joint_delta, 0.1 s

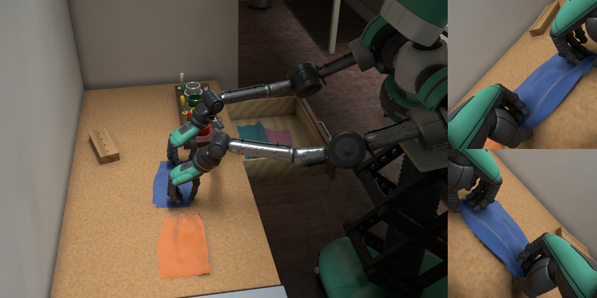R joints 68 8 -39 45 32 -56 7, 730 -104 816, 3 0 -100, 97 25 3, 17, tips 15 25 125, 21 56 125, 4 58 125, -13 57 122, -27 59 109. L joints 72 0 -42 34 31 -53 10, 737 59 816, 2 -1 -100, -97 24 -2, 17, tips 14 -26 125, 21 -60 125, 4 -56 126, -12 -57 122, -28 -58 109. Torso joints 222. Base. Camera 759 1230 1763, -10 -82 -56, -99 13 -1

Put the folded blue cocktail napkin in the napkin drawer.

R504494500480501515494483t500508499i500496500m500495500r500494500l500494500 L510487501465503519490483t501493499i500504500m500505500r500505500l500505500 B500500500
